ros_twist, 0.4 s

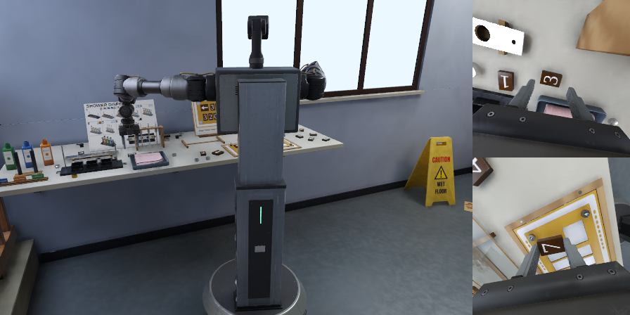R 608 -240 66, -1 0 -100, -99 -10 1, 47. L 433 670 60, 0 0 -100, 33 -94 0, 63. Base. Camera -1429 185 646, 94 -6 -34, -7 -100 -1

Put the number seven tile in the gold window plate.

right_twist: {linear: {x: 0.005, y: 0.039, z: -0.052}, angular: {x: 0.01, y: -0.01, z: 0.34}}
right_gripper: {position: 0.037}
left_twist: {linear: {x: 0.000, y: 0.000, z: 0.000}, angular: {x: 0.00, y: 0.00, z: 0.00}}
left_gripper: {position: 0.063}
cmd_vel: {linear: {x: 0.000, y: 0.000}, angular: {z: 0.000}}
